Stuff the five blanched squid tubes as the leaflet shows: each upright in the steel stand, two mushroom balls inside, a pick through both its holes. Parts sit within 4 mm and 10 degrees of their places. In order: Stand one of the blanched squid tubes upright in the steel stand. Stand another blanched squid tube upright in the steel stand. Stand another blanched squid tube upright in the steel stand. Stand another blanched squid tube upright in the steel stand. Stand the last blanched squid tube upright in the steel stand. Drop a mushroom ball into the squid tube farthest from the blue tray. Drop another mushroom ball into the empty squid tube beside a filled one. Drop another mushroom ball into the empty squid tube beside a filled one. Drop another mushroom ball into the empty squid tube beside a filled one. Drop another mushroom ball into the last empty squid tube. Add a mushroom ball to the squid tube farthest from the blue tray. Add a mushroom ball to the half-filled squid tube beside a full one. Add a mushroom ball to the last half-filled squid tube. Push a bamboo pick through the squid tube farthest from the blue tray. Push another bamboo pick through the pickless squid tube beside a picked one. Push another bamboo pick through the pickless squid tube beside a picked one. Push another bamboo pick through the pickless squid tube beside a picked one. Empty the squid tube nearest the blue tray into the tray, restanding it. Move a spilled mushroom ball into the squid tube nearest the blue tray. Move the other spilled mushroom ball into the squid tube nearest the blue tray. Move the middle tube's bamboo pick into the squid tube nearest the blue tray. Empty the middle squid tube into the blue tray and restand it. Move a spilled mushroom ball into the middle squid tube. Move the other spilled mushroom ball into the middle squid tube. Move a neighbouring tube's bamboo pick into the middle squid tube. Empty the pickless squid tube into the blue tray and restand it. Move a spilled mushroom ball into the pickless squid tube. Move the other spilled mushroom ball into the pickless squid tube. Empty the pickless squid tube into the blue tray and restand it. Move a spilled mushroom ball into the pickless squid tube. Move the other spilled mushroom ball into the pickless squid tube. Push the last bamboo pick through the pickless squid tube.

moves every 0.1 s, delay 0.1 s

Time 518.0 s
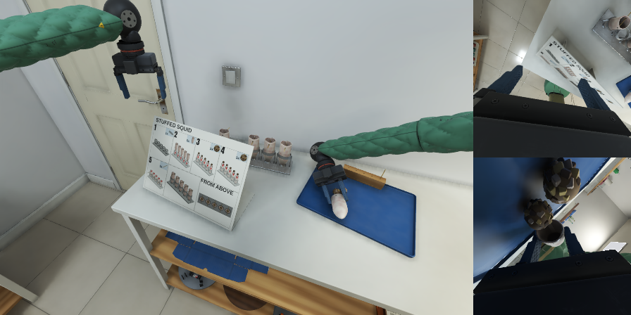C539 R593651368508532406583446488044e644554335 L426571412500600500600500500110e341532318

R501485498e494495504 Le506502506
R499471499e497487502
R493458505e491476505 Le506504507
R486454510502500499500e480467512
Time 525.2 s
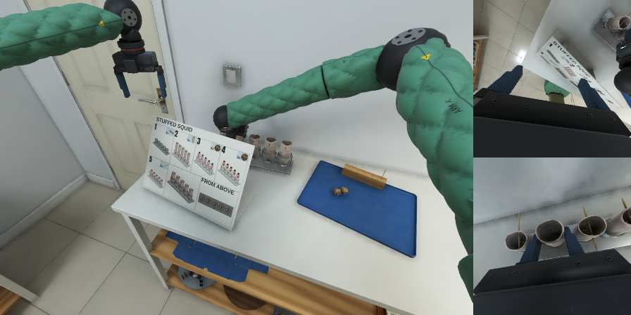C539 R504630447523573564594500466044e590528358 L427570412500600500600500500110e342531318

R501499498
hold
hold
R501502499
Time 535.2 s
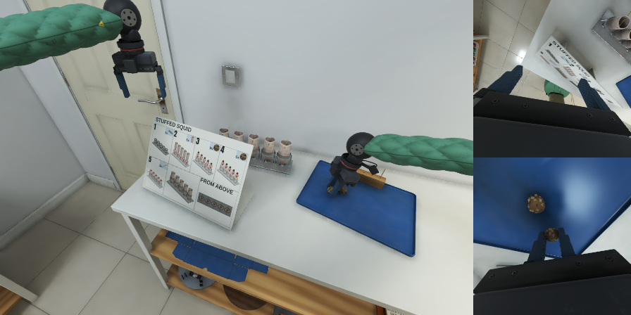C539 R592654385480598500500500400025e680556294 L426570412500600500600500500110e341532319

R495498498500500518500
R495498498500500518500
R495498498500500518500
R495498498500500518500
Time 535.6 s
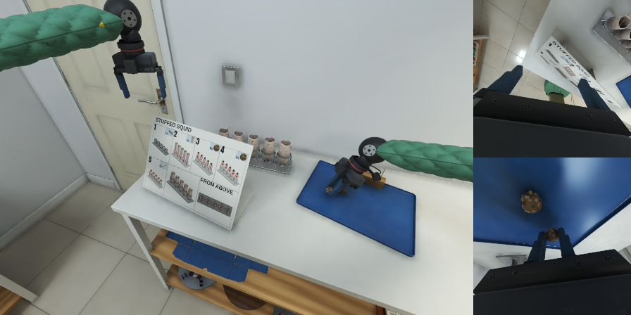C539 R590654384455589499500500400025e683561287 L426570412500600500600500500110e341532319

R495498498500500518500
R495499498500500517500
R495500498500500517500
R496501499501500515500e498512502
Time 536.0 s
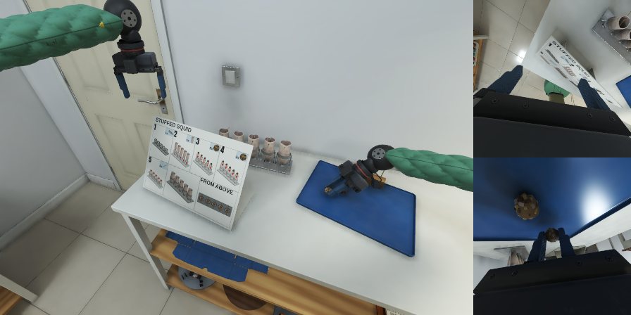C539 R588654384434575499501499400025e685566282 L426570412500600500600500500110e341532319

R497503499501501512500
R497504498500501508500
R498504498500500504500
R498503499500500502500
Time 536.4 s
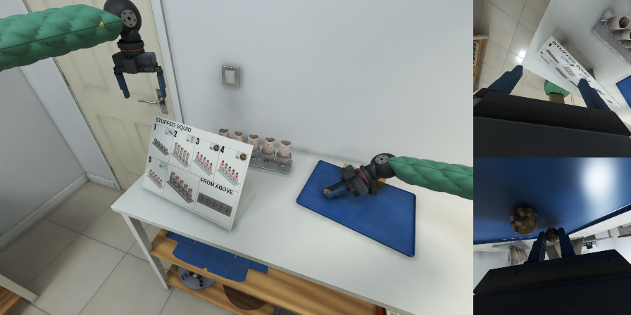C539 R587656384423564500500500400025e685570280 L426570412500600500600500500110e341532319

R498502499
R499501499
hold
hold
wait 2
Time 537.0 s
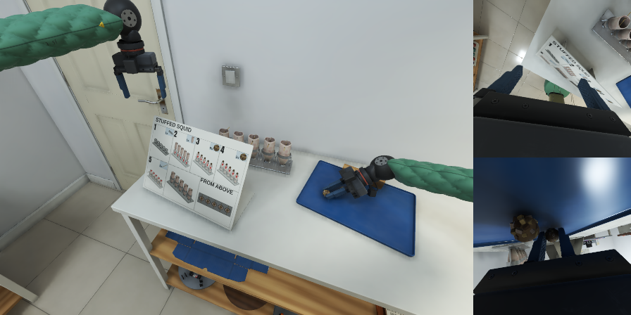C539 R587657384422563500500500400025e685571281 L426570413500600500600500500110e341532319

R499500499500500500515
hold
hold
R499499499
hold
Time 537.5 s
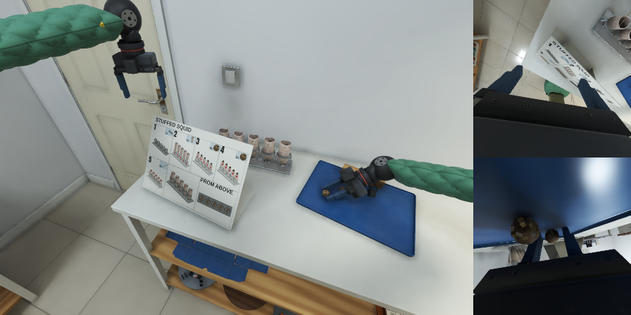C539 R587658384422562500500500400040e685572281 L426570413500600500600500500110e341532319

hold
R505493499
R515485499
R518479499500500496500
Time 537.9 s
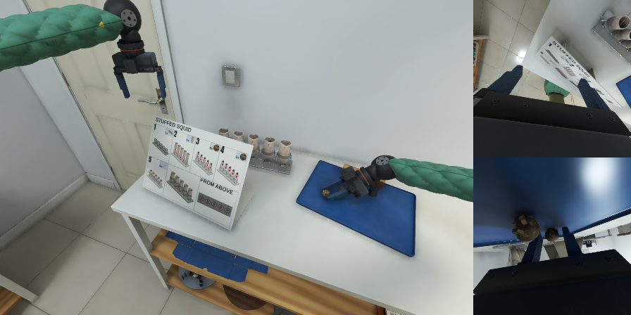C539 R589656384422563500500500400040e685571280 L426570412500600500600500500110e341532319

R512477498500499490500
R504479499500499484500
R500484500500500481500e496482514
R499487500501500480500
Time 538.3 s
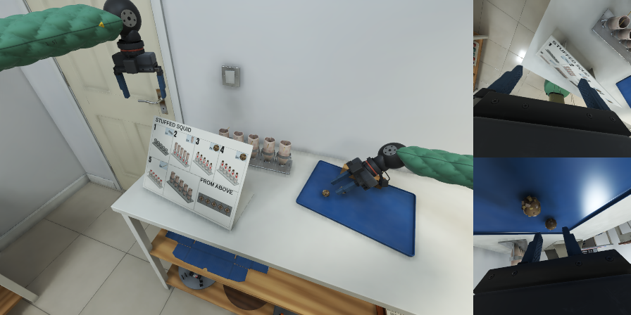C539 R593649384431572499501500400040e686566278 L426570412500600500600500500110e341532319

R500489499501500480500
R500489499500500480500
R500488499500500479500
R499488499500499479500
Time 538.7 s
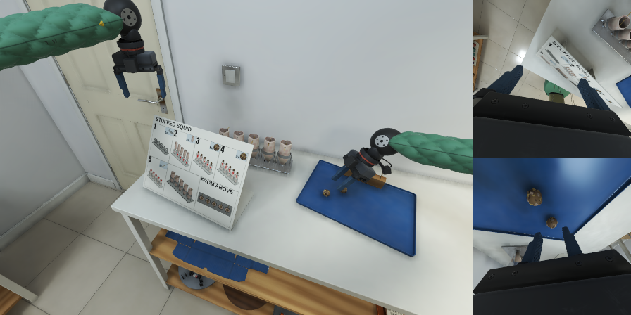C539 R594644384454589500500501400040e686559281 L426570413500600500600500500110e341532319

R499488499500499480500
R498487499500500480503e487486527
R498487499500500479500e484485531
R497488498500500479500e481486534
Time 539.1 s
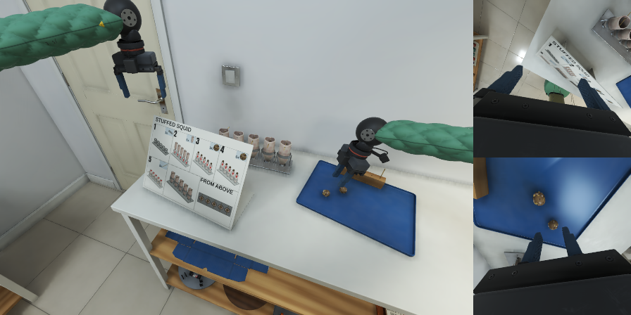C539 R594640384486599501501501400040e682554288 L426571412500600500600500500110e341532319

R496490498500500480500e479488535
R494492499500499480500
R493496499500499479500
R493500499500500480500
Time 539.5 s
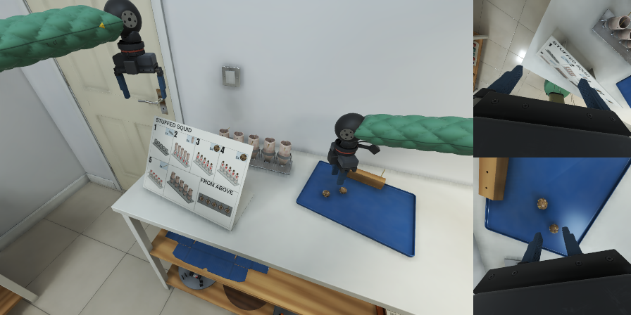C539 R592637384515599501502500400043e676548300 L426571412500600500600500500110e341532319

R494504498500500480500
R496506498500500480500e469495539
R497507498500500479500e466496540
R498507499500500479500e466498538
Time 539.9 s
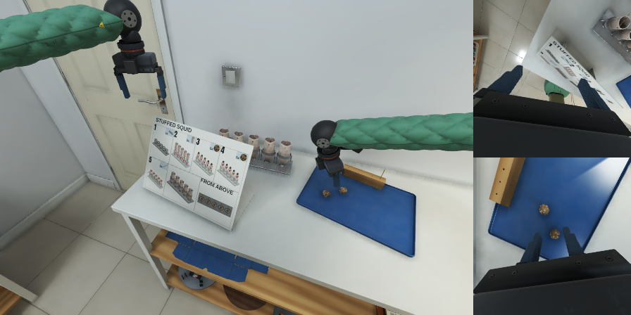C539 R591639384543590501501500400043e666545313 L426571412500600500600500500110e341532318

R499508499500500480500e466501536
R499510499501500481500e466504534
R497514499501499483500
R497516498500499488500
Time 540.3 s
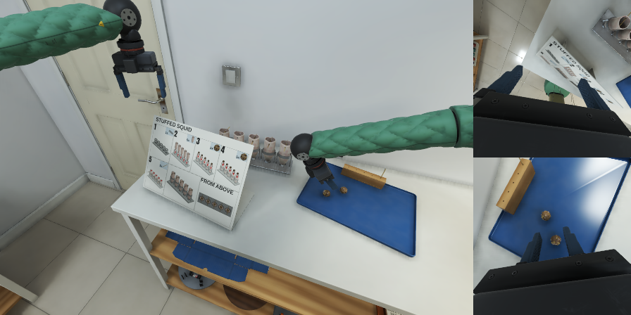C539 R590643384566575501502500400043e654544326 L426570412500600500600500500110e342532318

R499515498
R501510499
hold
hold
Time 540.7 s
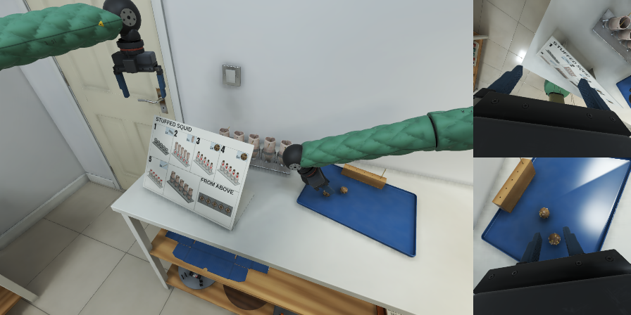C539 R590648383572569502502500400043e648547332 L426570412500600500600500500110e342532318

hold
hold
hold
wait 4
R501506499500501500497
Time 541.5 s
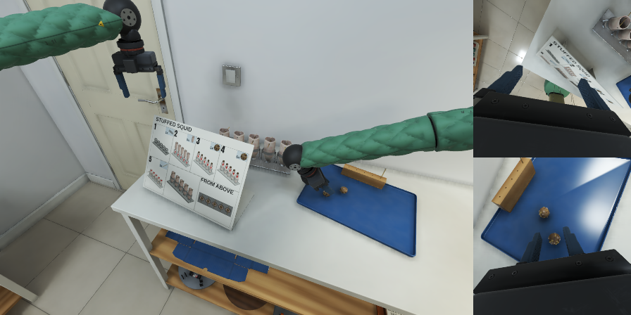C539 R589648383572569502502500400043e648547332 L426570412500600500600500500110e342532318

R501514499500502500496
R501516499
R501513500500501500497
R501511499
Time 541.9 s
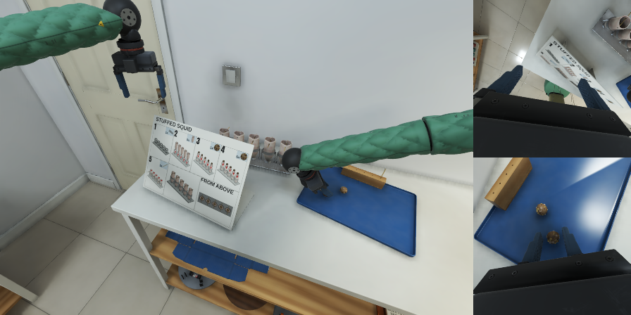C539 R589653383572569500501500400039e647550333 L426570412500600500600500500110e342532318

R501509499e493506506
R500504499
R500501499
hold
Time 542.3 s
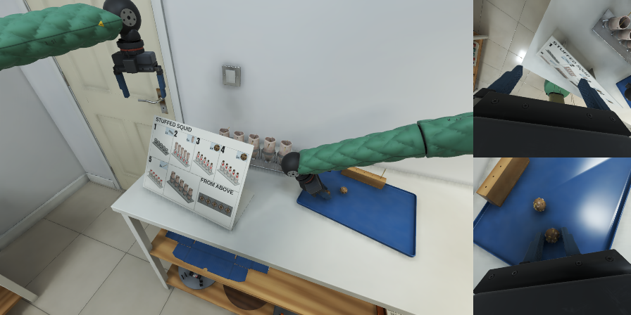C539 R590657384572569500500500400036e646552334 L426570412500600500600500500110e341532318

hold
R501498499500500500497
R501498499500500500496
hold
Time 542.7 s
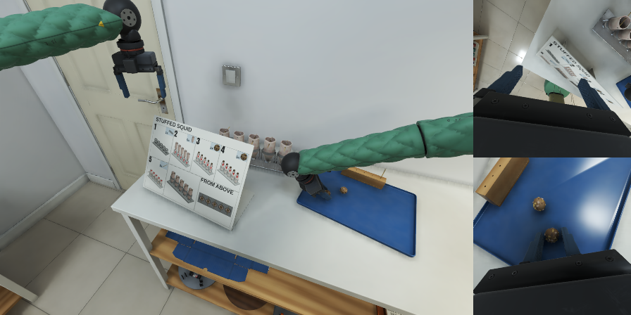C539 R590658383572569500500500400034e646552334 L426570412500600500600500500110e342532318

R500499499501500500497
hold
R500499499500500500497
hold
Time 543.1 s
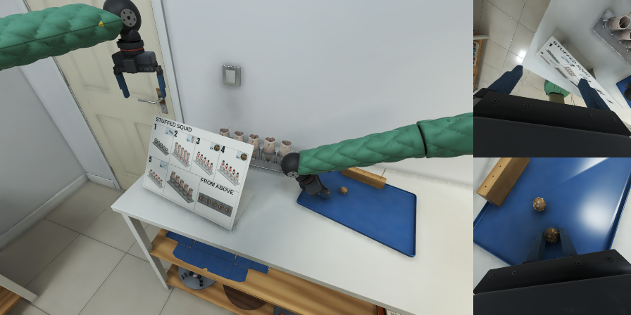C539 R590658384572569500500500400026e646552334 L426570412500600500600500500110e342532318

R501499499500500500497
hold
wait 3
R500495499
R500491499500500501500
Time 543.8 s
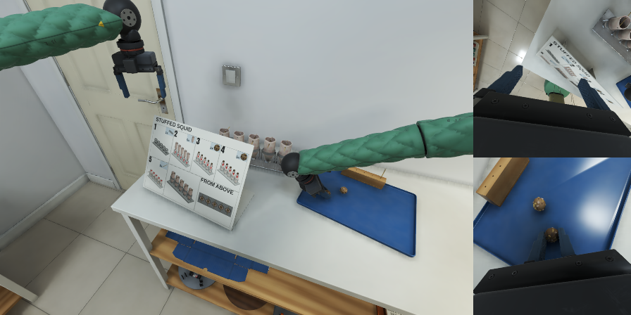C539 R590658383572569500500500400025e646552334 L426570412500600500600500500110e342532318

R500489499500500504500
R501490499500500507500
R501494499500500511500
R500497499500500514500
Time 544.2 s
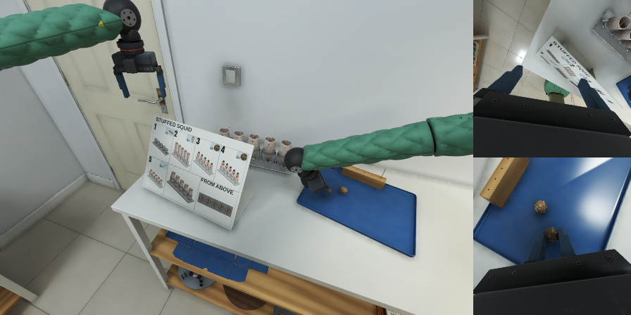C539 R590654383568573500500500400025e649551331 L426570412500600500600500500110e342532318

R500499499500500516500
R500499499500500517500e517503483
R500500499500500517500
R500499499500500517500
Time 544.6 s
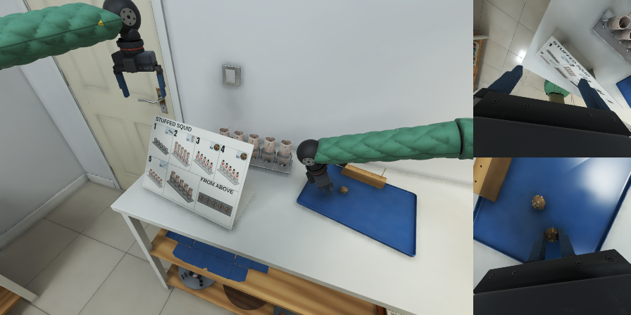C539 R589653384548588500500500400025e658550323 L426569412500600500600500500110e341531318

R500498499500500517500
R500499499500500517500
R499499499500500517500
R499499499500500517500
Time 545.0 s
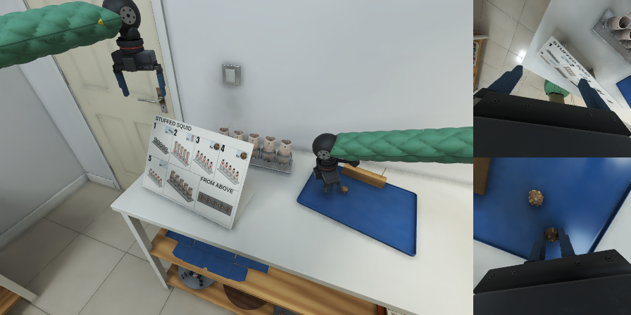C539 R589653384526597500500500400025e667552313 L426569412500600500600500500110e341531318

R499499499500500517500e514506482
R499499499500500517500
R499499499500500518500
R499499499500500517500
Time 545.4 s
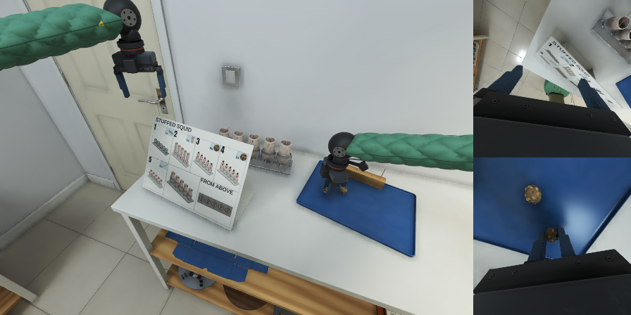C539 R588654384504600500501500400025e674556303 L426570412500600500600500500110e341532318

R499498499500500517500
R499498499501500517500
R499499498500501518500
R499498499500500517500e505509490
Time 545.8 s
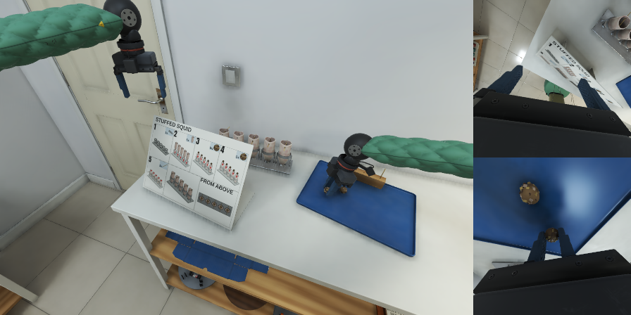C539 R588654384476597500501500400025e680559294 L426570412500600500600500500110e341532319

R499499499500500517500
R498499499500500517500
R499501499500500515500
R499503499501500513500
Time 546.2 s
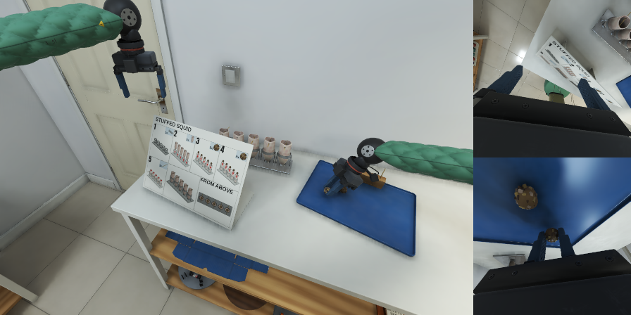C539 R588654384453588499500499400025e683563287 L426570412500600500600500500110e341532319

R499505499501500509500
R499505499500500506500
R498503499500500503500
R499502499
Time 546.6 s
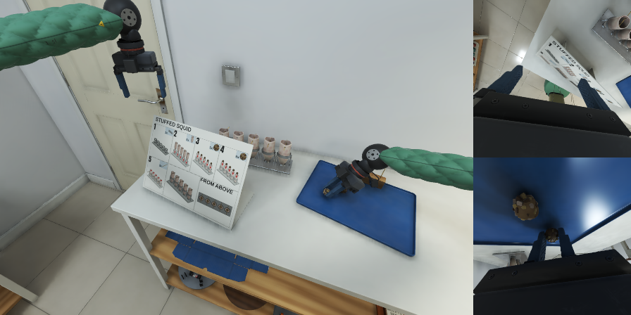C539 R588657384443582500501500400025e684566284 L426570412500600500600500500110e341532319

R499501499
hold
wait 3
R499500498500500500515
hold
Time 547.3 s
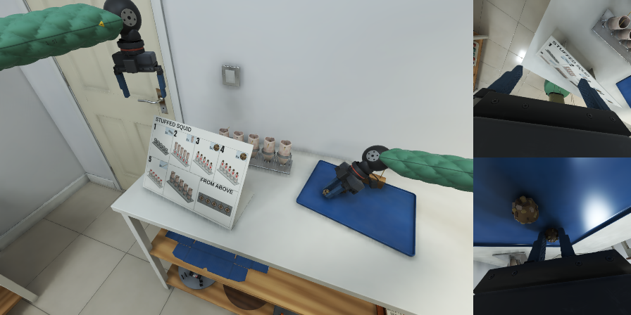C539 R588657384443582500501500400025e684567284 L426570413500600500600500500110e341532319

hold
R499499499
hold
hold
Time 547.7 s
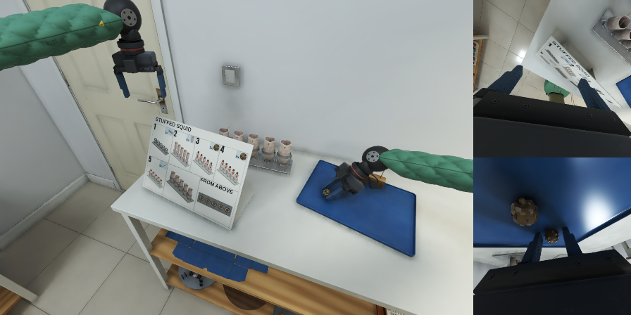C539 R588658384442582500500500400040e684567284 L426570412500600500600500500110e341532319

R503492499e498496505
R509481499
R511475499500499496500
R506477498501496490500
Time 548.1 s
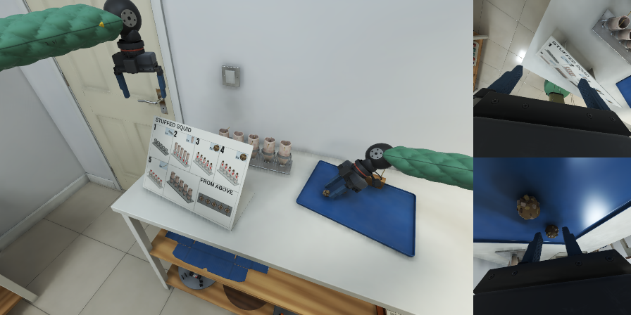C539 R589655384442582500500500400040e685566283 L426570412500600500600500500110e341532318

R500482499502494485503
R498487499502493482500
R498490500502492481500
R498491499503492481500e488488526 Le505503506
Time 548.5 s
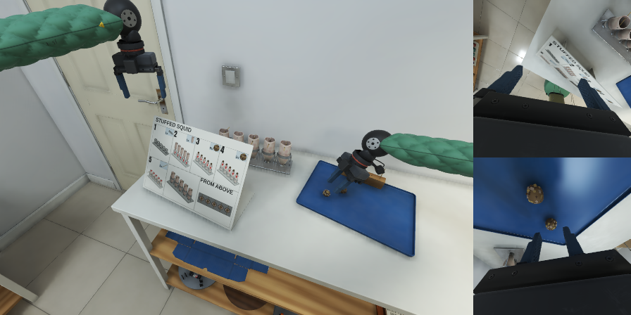C539 R591647384462593498509502400043e684561285 L426570413500600500600500500110e341532319

R497490499503492481500
R498490499502492481500
R496492499502493483500
R493497499502494486500
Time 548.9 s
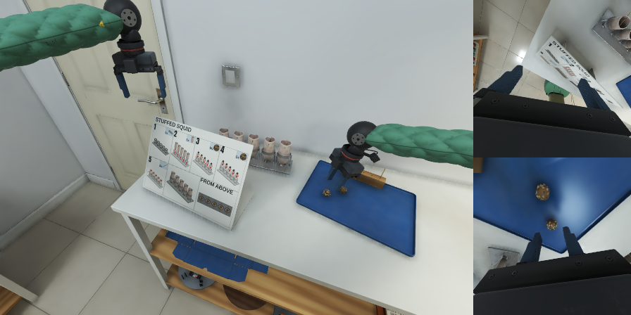C539 R591644384489599499522501402043e680556293 L426570412500600500600500500110e341532319

R493503499501496490500
R496509499
R498509499
hold
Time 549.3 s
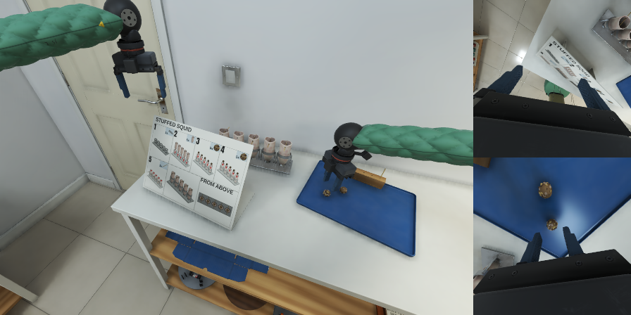C539 R589646384500600500526499404043e677555299 L426570412500600500600500500110e342532318

hold
hold
hold
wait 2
R499498499
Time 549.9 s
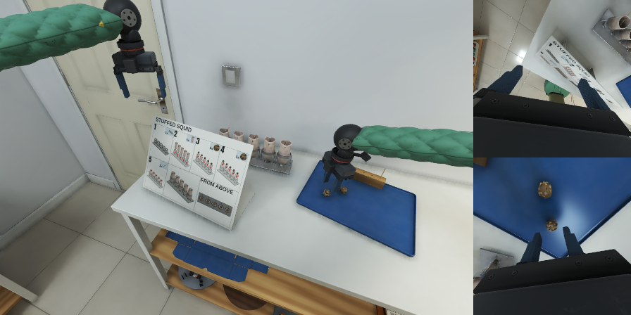C539 R588647384500600500526500403043e676555300 L426570412500600500600500500110e341532319

hold
R499498499
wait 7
R500509499500500500497e495502509
R501520499
R501523499
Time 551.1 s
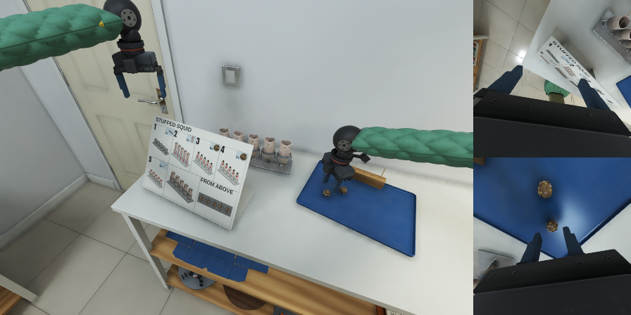C539 R588650384500600500526500403039e676555300 L426570412500600500600500500110e341532319

R500520499501500500497
R499512499
R499505498500500500497
hold
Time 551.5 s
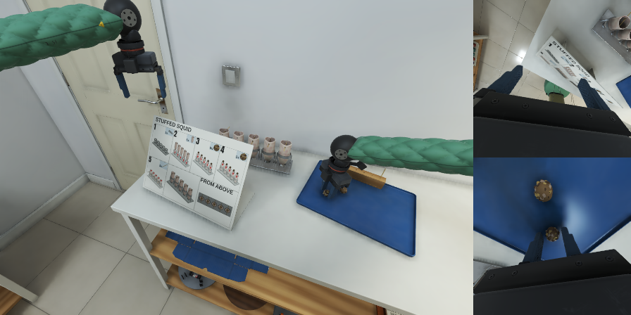C539 R589657384500600500526500403033e675558301 L426570412500600500600500500110e341532318

hold
R500498499501500500497
hold
R500499499500500500497
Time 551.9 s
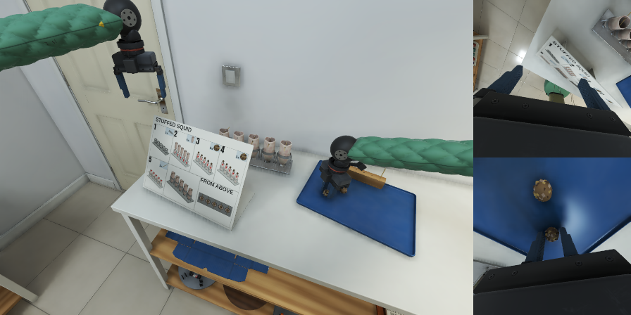C539 R589657384500600500526500403031e675559301 L426570412500600500600500500110e341532319

hold
R499498499500500500497
hold
R500499499
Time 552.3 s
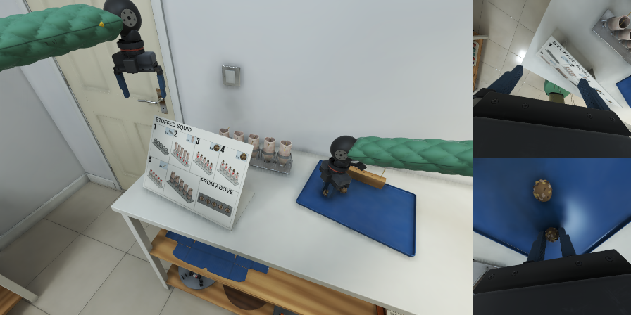C539 R589657384500600500526500403026e675559301 L426570412500600500600500500110e341532319

R500501499
R500503499
R499503499500500500496
R499503499500500500509
R500503499500500500497
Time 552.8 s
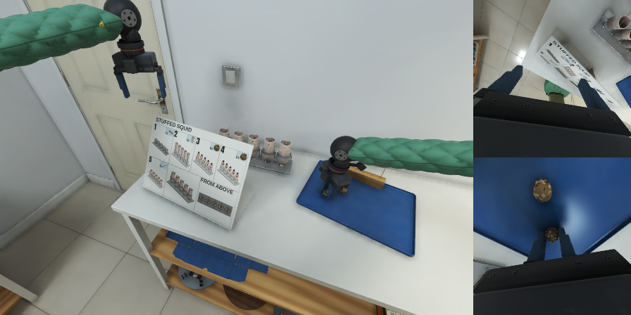C539 R589658384500600500526500403026e675559302 L426570412500600500600500500110e341532319

R500502499
R500501499500500500509
R500500499500500500497
hold
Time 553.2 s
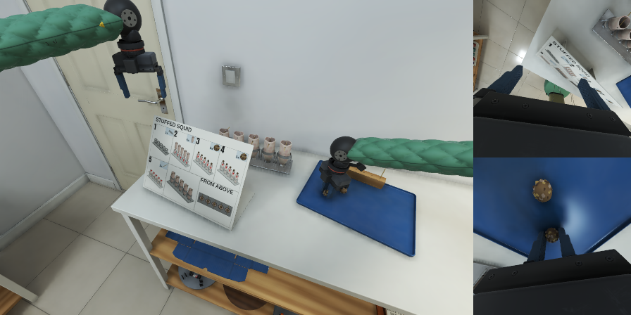C539 R589658384500600500526500403026e675559302 L426570413500600500600500500110e341532319

R500500499500500500496
R499500499500500500509
hold
hold
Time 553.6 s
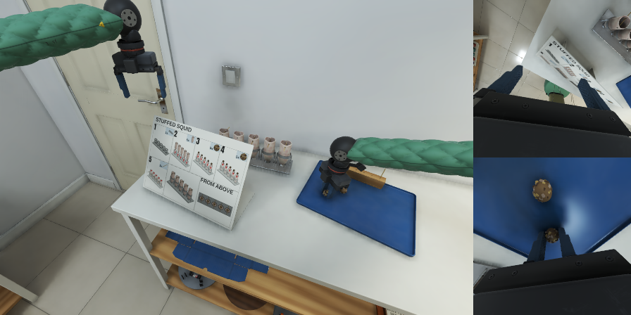C539 R589658384500600500526500403026e675559302 L426570412500600500600500500110e341532319

R500487499
R499473500e498490504
R493461504e495485508
R485457509500501499500
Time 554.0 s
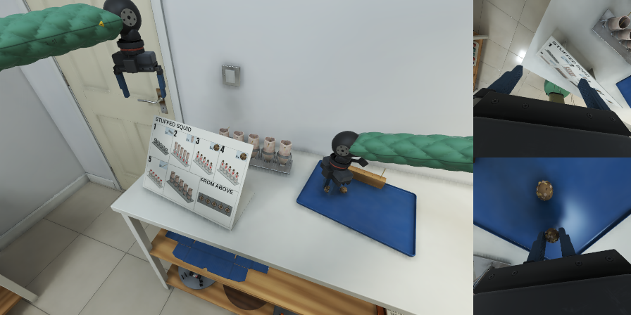C539 R588651384500600500526500403026e675556301 L426570412500600500600500500110e341531318

R474462518500503499500
R464470525500506500500
R459475529500508500500e468492542
R457476530500510500500e463490544
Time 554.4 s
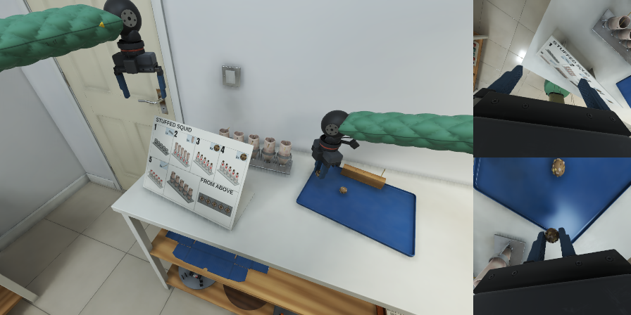C539 R576638393500600500520500402026e670552309 L426570413500600500600500500110e341532319

R458477529500510500500e462492542
R459478528501510500500e461495540
R458478529501510501500e459494539
R457481529501510501500
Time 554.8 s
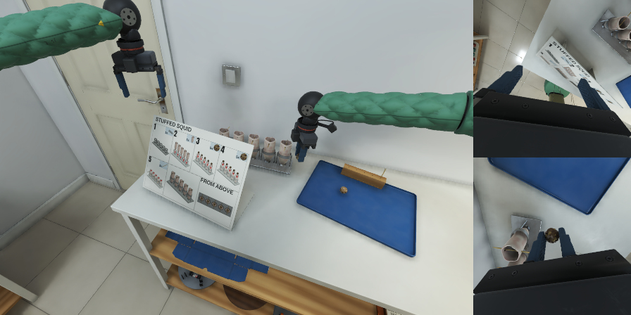C539 R559628406500600500505500400026e656547324 L426570412500600500600500500110e342532318

R457483530500510500500
R457484531500510500500
R456486531501510500500e451498534
R457487531501510500500e449497532
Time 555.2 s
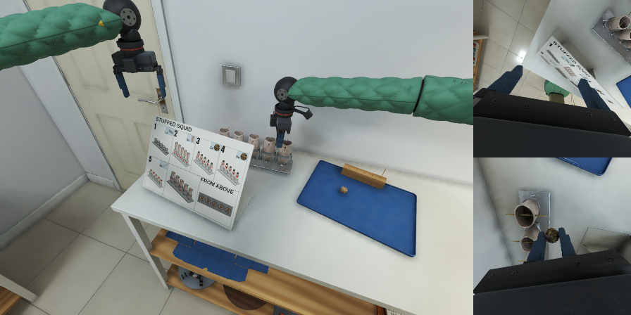C539 R541622419500600499490499400026e640545338 L426570412500600500600500500110e342532318

R457488531501509500500e448501530
R457491530501509500500e445504529
R457492531501510500500e442506528
R457494531501510500500e441508525
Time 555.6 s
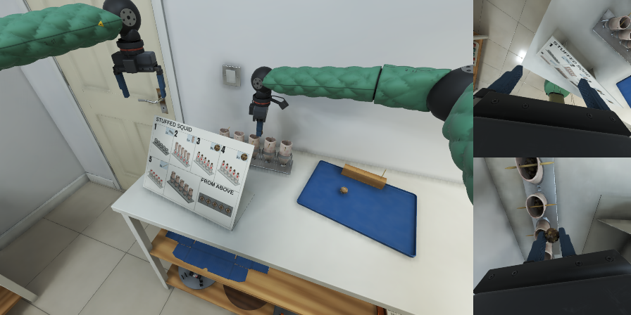C539 R522618432500600500477500403026e620543349 L426570412500600500600500500110e342532318

R456496532500508501500e438510523
R459499530501506501500e438512521
R474510519e456516514
R490521507501501500500e474520508
